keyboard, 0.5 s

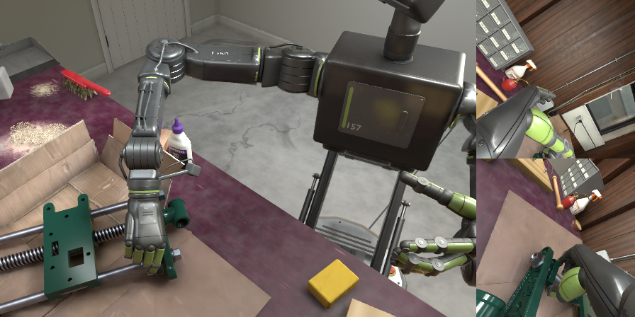R -183 716 468, -23 96 -14, 32 -7 -95, 20, tips 15 23 125, 15 71 125, 6 43 75, -10 40 66, -21 39 60. L 222 409 342, -95 -16 27, 28 -8 96, 96, tips 15 12 123, 21 -106 124, 4 -106 125, -13 -107 122, -28 -104 102. Camera 760, 0 68 74, 100 0 0

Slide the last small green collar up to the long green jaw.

R> a3 r7 s2 z24 thumb -3 -12 0 index -1 18 1
